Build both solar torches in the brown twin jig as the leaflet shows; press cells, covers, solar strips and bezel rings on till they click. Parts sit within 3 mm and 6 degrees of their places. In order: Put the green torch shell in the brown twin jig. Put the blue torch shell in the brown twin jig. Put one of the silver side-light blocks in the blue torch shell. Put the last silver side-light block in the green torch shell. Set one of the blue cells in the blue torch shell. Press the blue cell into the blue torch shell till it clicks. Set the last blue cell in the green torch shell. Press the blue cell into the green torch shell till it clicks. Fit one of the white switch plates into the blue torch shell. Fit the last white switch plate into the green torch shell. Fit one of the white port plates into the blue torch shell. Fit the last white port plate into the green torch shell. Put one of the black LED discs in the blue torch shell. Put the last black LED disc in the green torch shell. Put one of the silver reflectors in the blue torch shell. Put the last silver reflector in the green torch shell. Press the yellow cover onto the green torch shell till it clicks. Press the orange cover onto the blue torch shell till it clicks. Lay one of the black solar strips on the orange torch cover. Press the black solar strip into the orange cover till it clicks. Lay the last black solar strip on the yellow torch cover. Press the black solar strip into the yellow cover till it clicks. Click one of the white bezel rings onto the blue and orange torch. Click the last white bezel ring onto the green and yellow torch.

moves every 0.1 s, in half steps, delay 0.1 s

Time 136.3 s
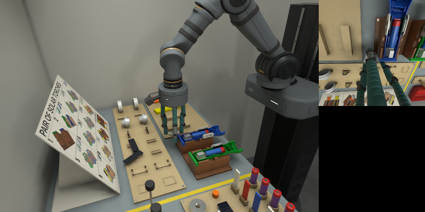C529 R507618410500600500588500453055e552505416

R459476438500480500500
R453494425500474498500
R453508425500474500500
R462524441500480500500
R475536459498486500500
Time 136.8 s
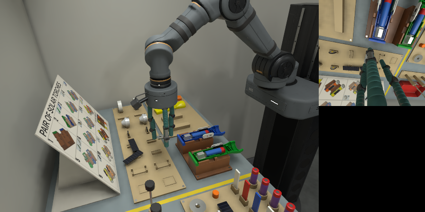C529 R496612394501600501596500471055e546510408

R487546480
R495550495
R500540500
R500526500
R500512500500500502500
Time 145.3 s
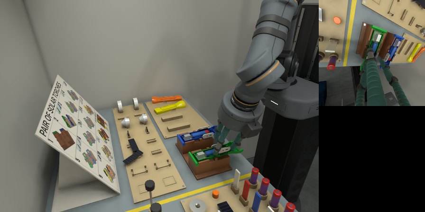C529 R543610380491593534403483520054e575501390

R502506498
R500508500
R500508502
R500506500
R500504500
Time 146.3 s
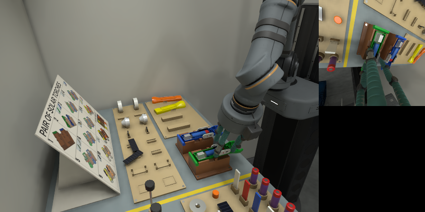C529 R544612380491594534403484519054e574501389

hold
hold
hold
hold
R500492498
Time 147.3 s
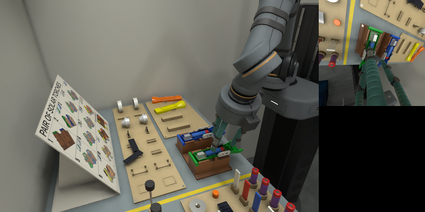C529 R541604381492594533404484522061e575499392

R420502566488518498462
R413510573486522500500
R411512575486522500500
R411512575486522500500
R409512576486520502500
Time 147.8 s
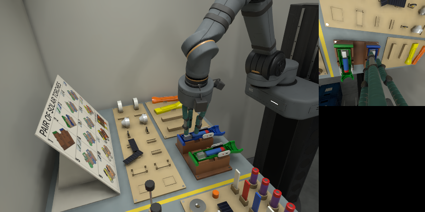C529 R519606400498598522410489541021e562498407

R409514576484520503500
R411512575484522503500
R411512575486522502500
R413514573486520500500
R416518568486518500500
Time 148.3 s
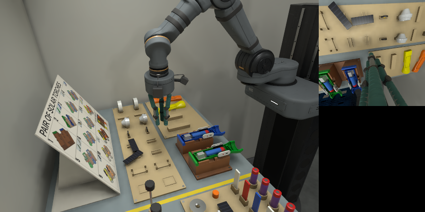C529 R494609421501600508420495560021e543503424

R432524556488516502500
R452530540492512503500
R475528520496506503500
R491522506
R500512498
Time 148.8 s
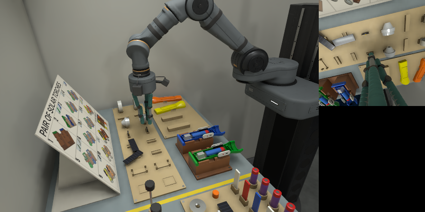C529 R480616432501600500427501569021e530511436

hold
R500500500
hold
R500502500
R502506498
R504514497
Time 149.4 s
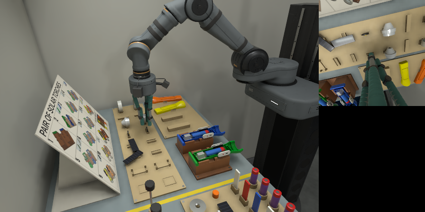C529 R480618432500600500427500569021e529512436

R502522498
R502526498
R500522500
R500516500
R500508500500500502500
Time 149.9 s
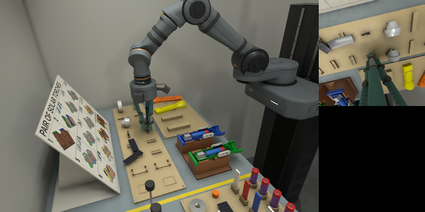C529 R481623432501600500427500569021e527514436

hold
hold
R500500500500500500487
hold
hold
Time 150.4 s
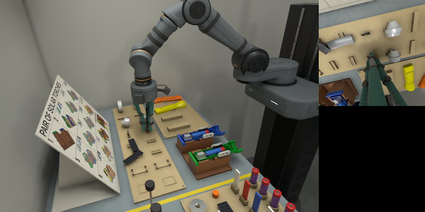C529 R481624432500600500427500569017e527514435

hold
hold
hold
R500500500500500500497
R500500500500500500505
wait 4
R500494500
R504486499
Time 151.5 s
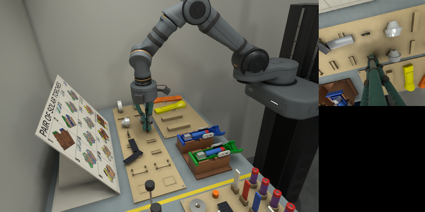C529 R481624432500600500427500569009e527514435

R515476495
R535468488
R562464480
R584466470
R598468466
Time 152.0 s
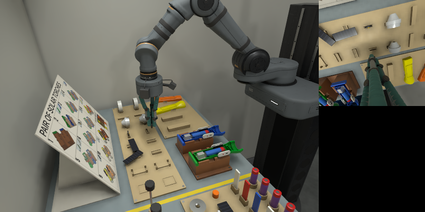C529 R488617429499600500427499569009e535507434

R606470464
R608472464
R608474464
R607474462
R607474462e596476480
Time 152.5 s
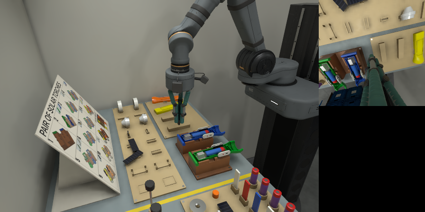C529 R516609419498600500427499569009e559494428

R602478465501500496500
R592486469
R569504477
R544520485
R521526493
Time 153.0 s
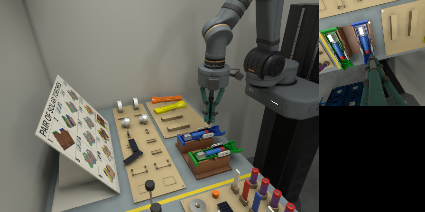C529 R542605411499600501427499569009e581490425

R506522497
R500512500
hold
hold
hold
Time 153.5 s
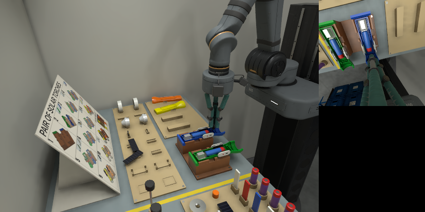C529 R544610410500600501427500569009e579490423

hold
R500504498500498500500
R502506498
R502508498500498500500
R500508498
R500508498e496502488
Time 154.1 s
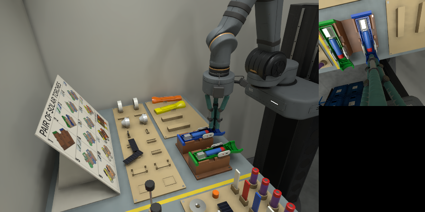C529 R545611409500600501426500568009e578491422

R500508500e498504486
R500508500e496504488
R500508500
hold
hold
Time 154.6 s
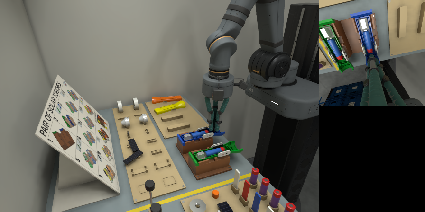C529 R545613409500600501426500568009e577491420

hold
R500500500500500500510
R498500500500500500507
hold
R500500500
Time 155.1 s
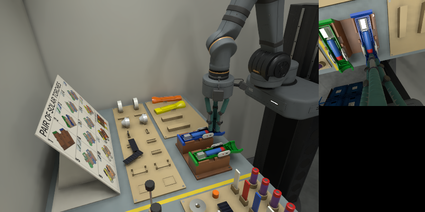C529 R544613409500600501426500568016e577491420

hold
hold
R500490500
R500480500
R496466501e529496503
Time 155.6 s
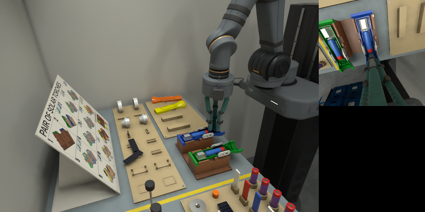C529 R544612409500600501426500568016e578491420

R486458502500500500504e527496504
R462466506e497500507
R437480512
R412500518
R398514521
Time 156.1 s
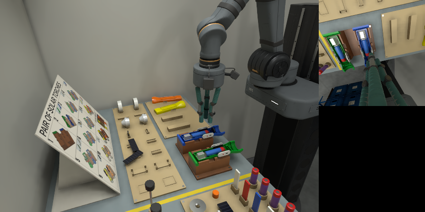C529 R534604411500600501426499568020e579491422

R392522522
R390522522
R392522522
R390522522498502502500
R390522522
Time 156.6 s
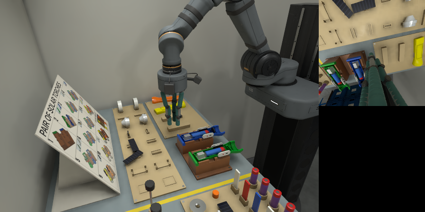C529 R505609417501600501426500568020e553498424

R390522522
R390520522
R392520520
R398520519
R408520517
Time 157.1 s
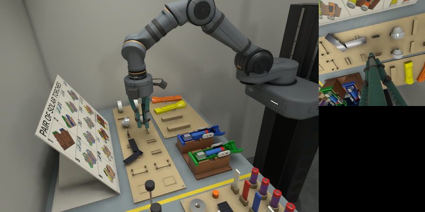C529 R476615423502600501427501568020e529514429

R429514514
R453508510
R476504504
hold
hold
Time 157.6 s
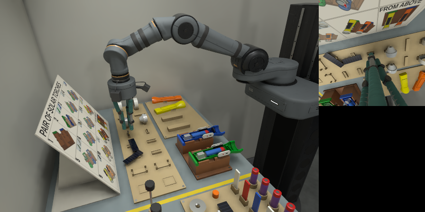C529 R462618426501600500427500568020e518528433

hold
R498506498
R496514499498502502500
R496522499
R498526500
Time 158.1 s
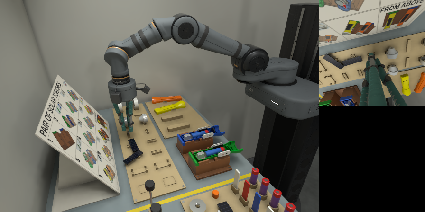C529 R461620426500600500428500569020e518529433

R500522500
R500516500
hold
hold
R500500500
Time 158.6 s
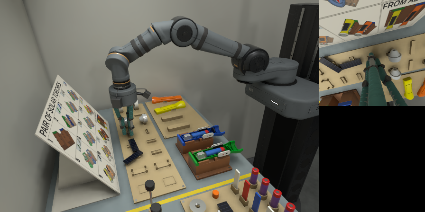C529 R461624426500600500428500569020e517531432

R500500500500500500487
hold
hold
hold
hold
hold
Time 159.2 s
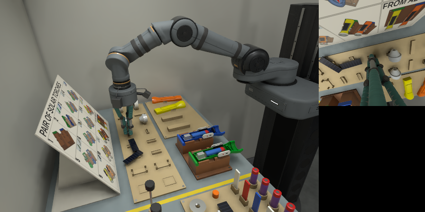C529 R461624426500600500428500569010e517530432

hold
hold
R500494500
R500484500
R502466500
R508452497
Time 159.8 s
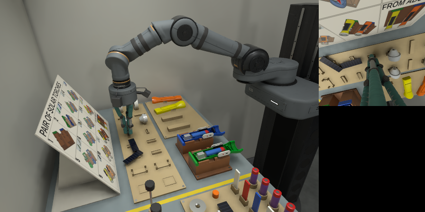C529 R461622426500600500428500569009e517530433

R526448488
R549452478
R575466465
R596480456
R606486452502500498500
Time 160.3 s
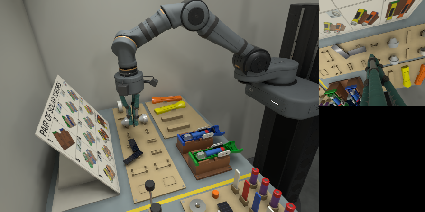C529 R472610421499600499428500569009e527516430

R608488452
R608490454e579456461
R608490454e579462463
R609490450502498498500
R608490452
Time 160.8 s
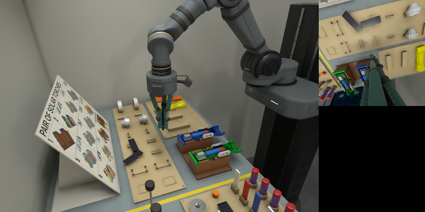C529 R501607408499600500428499569009e550501420

R608490452
R608490452501500496500
R608490452
R606490452
R600494455502500498500
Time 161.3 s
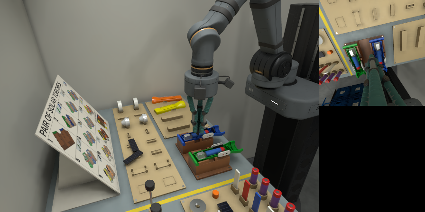C529 R530604394499600501427499568009e573493414

R591502459
R568516469
R543528481
R521530491
R506524497
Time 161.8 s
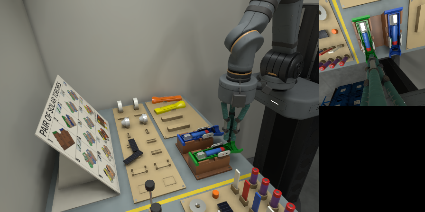C529 R551606385499600502427498568009e586491409

R500512500
R498504500
hold
hold
hold
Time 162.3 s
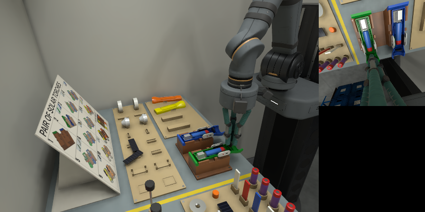C529 R552610385500600501427499568009e584492407

R500504500
R500508500502500498500
R498510500
R498510498
R500510500
R500508500
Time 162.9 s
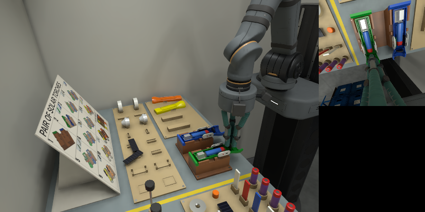C529 R552612385501600502427499568009e582493406

R500506500
hold
hold
hold
R500500500500500500507
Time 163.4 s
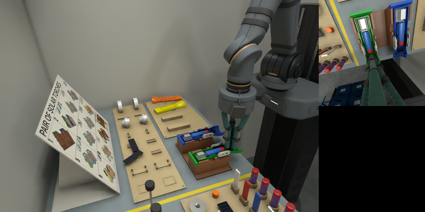C529 R552613385501600502427499568009e581493405

hold
hold
hold
hold
hold
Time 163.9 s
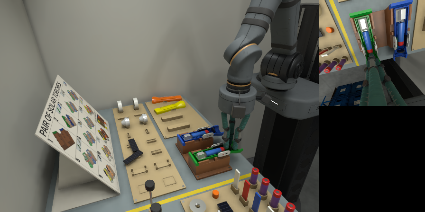C529 R552613385501600502427499568016e581493405

R500490500
R498480500
R491470508500504500500
R481466517500508500540
R459474537500516500540
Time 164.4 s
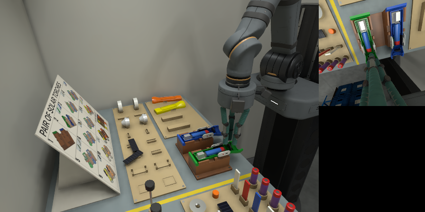C529 R551608386501600502428499570016e583492407

R440488554500524500540
R426500567500530500540
R419508574500534500535
R416510579500536502500
R416510579500536502500
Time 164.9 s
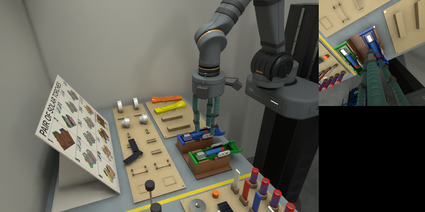C529 R532607402502600501449500586049e574493415

R417510576500534502500
R417510576500534502500
R417510576500534502500
R415510577500534502500
R415510577500534502500
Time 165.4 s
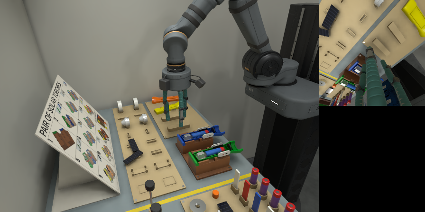C529 R510609424502600501480500598062e555497426

R417508576500536502500
R417508576501534504500
R419510574501534504500
R429514564498530502500
R442518552498524502500
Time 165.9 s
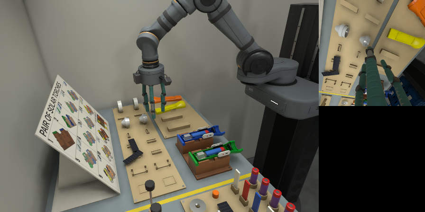C529 R487612444501600500513500599062e538506439

R463516532500514502500
R480514515500508502500
R493508505
hold
hold
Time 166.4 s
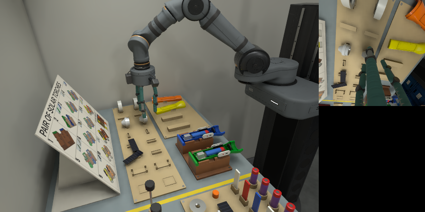C529 R480616451501600499523500597062e530512445

hold
R500506498502500502500
R499512496
R501520496
R500526498
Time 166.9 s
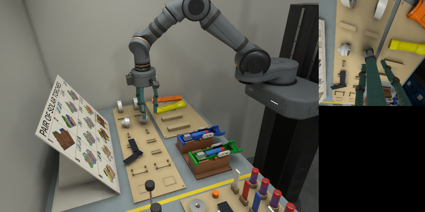C529 R480617450500600500523500597062e530512444

R500524498
R500516498
hold
hold
hold
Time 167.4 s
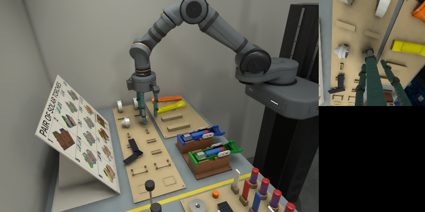C529 R480622450500600500523500597063e528515444

R500500500500500500483
hold
hold
hold
hold
hold
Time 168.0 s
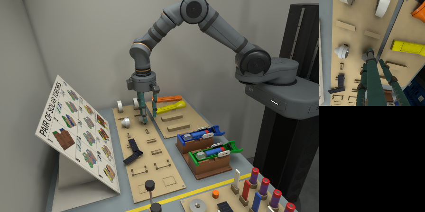C529 R480622450500600500523500597050e528514444

hold
hold
R500494500
R504486499
R517476491
R536470482
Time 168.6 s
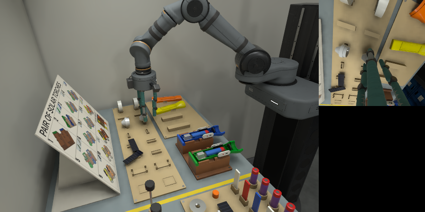C529 R481620450500600500523500597050e529514444

R562468470
R584472458
R597476452
R603478449
R605478446
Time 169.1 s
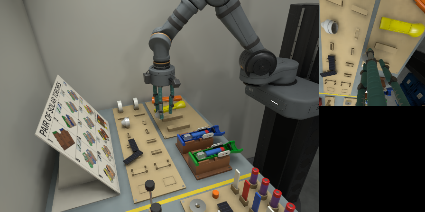C529 R501612440498600500523500597050e545502437

R605480446501498496500e588470455
R605480448
R605480446
R605480448
R605480448
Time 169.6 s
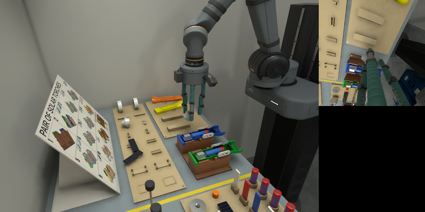C529 R530606425499600501522499597050e570493426

R599484449e594488468
R590492455e584494466
R569508464e552500473
R545522476e519502481
R521526491e494504487
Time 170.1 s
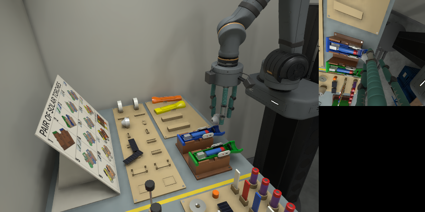C529 R553605413500600501522499597050e594490418

R506524497e485506492
R500514500
hold
hold
hold
hold
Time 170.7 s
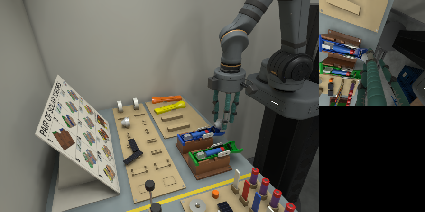C529 R554609412500600501522499597050e592491416

R500502498502500498500
R497506496
R497508496
R500510498
R500510500e495506493
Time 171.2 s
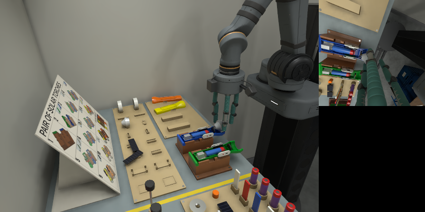C529 R554611412501600502522498597050e590491415

R500510500e497508492
R502508500e497506496
R500506500e498502498
R498504500e498504498
hold
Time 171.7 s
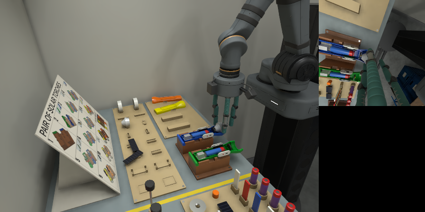C529 R554613412501600502522498597050e589492414

hold
hold
R500500500500500500510
R500500500500500500508
hold
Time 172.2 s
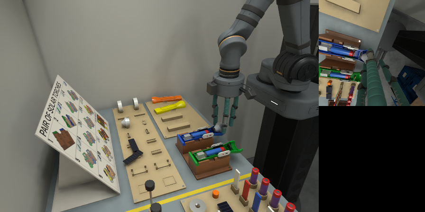C529 R554613412501600502522498597051e589493414

hold
hold
hold
R500490500
R500480500
R494466503
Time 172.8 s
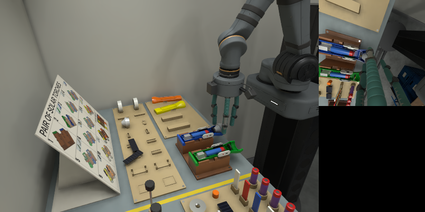C529 R554612412501600502522498597058e590492414

R485456505500500500505
R461462512
R437476522
R412496531e428516508
R396510535
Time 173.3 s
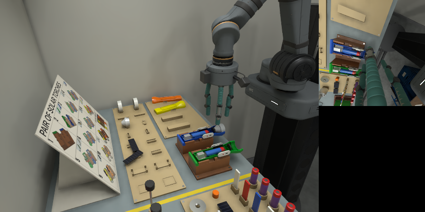C529 R546603415501600502522498597063e590491416

R393516538498502500500
R391516540
R391516540
R391516538
R391516538
